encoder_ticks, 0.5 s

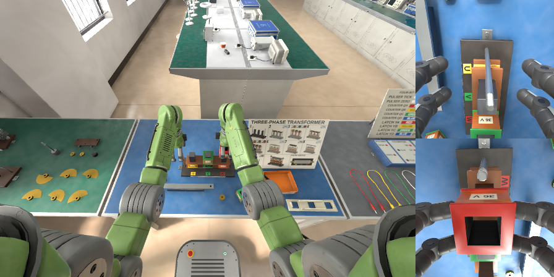R joints -14 2 61 46 128 138 -39, 544 -87 1010, 1 0 -100, -100 1 -1, 45, tips 19 -31 133, 18 30 131, -18 29 130, -18 -32 132. L joints -7 -4 71 38 132 131 -41, 542 144 1001, 0 1 -100, 100 -1 0, 74, tips 18 45 146, 18 -45 146, -18 -45 146, -18 45 147. Torso joints 829. Base. Head 0 52. Camera 110 0 1669, 61 0 -79, 0 -100 0
1894,2067,2738,2571,3499,3617,1609,45,19,-31,133,18,30,131,-18,29,130,-18,-32,132,1970,1999,2854,2476,3551,3537,1577,74,18,45,146,18,-45,146,-18,-45,146,-18,45,147,829,0,0,2048,2048,2641

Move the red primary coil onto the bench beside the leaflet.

1973,1991,2955,2489,3396,3750,1427,30,19,-17,128,18,9,121,-18,9,122,-18,-9,122,1818,2114,2746,2459,3562,3523,1738,75,18,45,146,18,-45,146,-18,-46,146,-18,45,147,835,0,0,2048,2048,2641
